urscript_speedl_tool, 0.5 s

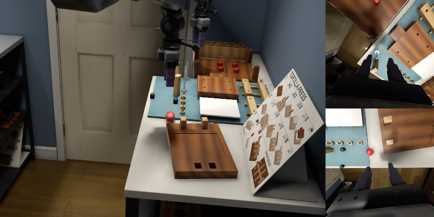R 54 564 1361, 0 100 0, 11 0 -99, 48. L 198 560 1836, -1 100 0, 45 0 -90, 44. Base. Camera 759, 2 45 89, 100 -5 0

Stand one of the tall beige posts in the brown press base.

speedl(in_tool([0.059, -0.216, 0.007, -0.01, -0.01, 0.49]), a=5) # right
rq_move(124) # right
speedl(in_tool([0.000, 0.000, 0.000, 0.00, 0.00, 0.00]), a=5) # left
rq_move(135) # left
set_base([0.000, 0.000, 0.000])
